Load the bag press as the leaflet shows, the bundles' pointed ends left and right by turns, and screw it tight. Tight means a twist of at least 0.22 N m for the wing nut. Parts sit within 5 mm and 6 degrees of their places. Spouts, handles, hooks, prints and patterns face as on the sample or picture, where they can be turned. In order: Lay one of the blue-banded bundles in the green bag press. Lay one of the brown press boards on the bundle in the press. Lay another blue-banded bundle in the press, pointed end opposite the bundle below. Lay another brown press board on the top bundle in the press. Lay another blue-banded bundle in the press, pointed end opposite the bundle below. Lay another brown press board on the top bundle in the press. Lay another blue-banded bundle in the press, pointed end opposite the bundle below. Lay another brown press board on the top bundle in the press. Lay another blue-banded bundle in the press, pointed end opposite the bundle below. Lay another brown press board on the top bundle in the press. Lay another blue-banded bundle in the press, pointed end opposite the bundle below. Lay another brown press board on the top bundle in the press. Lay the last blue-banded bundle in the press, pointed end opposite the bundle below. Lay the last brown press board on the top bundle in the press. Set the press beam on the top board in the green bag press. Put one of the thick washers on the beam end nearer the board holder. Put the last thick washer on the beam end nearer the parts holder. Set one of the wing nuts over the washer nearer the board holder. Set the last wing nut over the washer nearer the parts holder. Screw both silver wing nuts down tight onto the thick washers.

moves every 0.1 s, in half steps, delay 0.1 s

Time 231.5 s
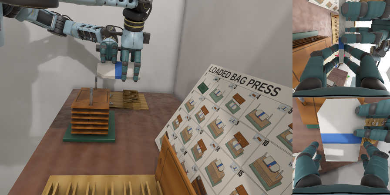C516 R487528431493593537483463591107t519438631i519561631m481561631r481439631e450483345 L469526437517539410506408461004t519510629i519490630m481490630r481510630e392498522

hold
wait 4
R497498497
R496498495 Lt500474484i500541465
hold
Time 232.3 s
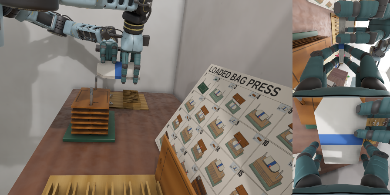C516 R487529431493593537483463591107t519438631i519561631m481561631r481439631e450483346 L469526437517539410506408461004t519510629i519490630m481490630r481510630e392498522

hold
hold
R497498497502500499500t500505500i500494500m500494500r500507500
R497496497504500499500t500511500i500488500m500488500r500513500
Rt500511500i500488500m500488500
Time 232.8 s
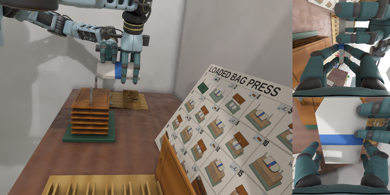C516 R487529430493593537483462591102t519441632i519559631m481559631r481441631e450483345 L469526437517539410506408461004t519510629i519490630m481490630r481510630e392498522

Rt500506500i500499500m500497500r500501500
Rt500500501i500495501m500496501r500504501
Rt500501501i500493502m500494502r500507502
Rt500504500i500489501m500490501r500510501
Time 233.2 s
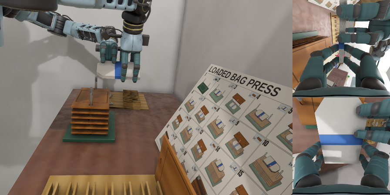C516 R487528430493592538483461591091t519447632i519554631m481553631r481447631e450483344 L469526437517539410506408461004t519510629i519490630m481490630r481510630e392498522

Rt500505500
R499498496 Lt500486494i500524486m500523487r500475486
L497500499t500499500i500499500m500501500r500501500
Rm500492501 Lt500502500i500498500m500498500r500502500
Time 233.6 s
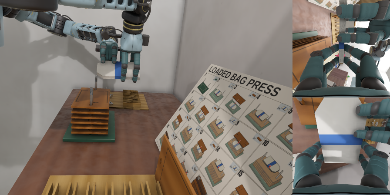C516 R487528430493592538483461591089t519448631i519552631m481552631r481447631e450483344 L469526437517539410506408461005t519511630i519490630m481490630r481511631e392498522

Lt500504500i500496500m500496500r500504500
L497500499t500511500i500488500m500489500r500511500
L497500499t500523500i500477499m500477499r500522499
L497502499t500518501i500481500m500481500r500519500
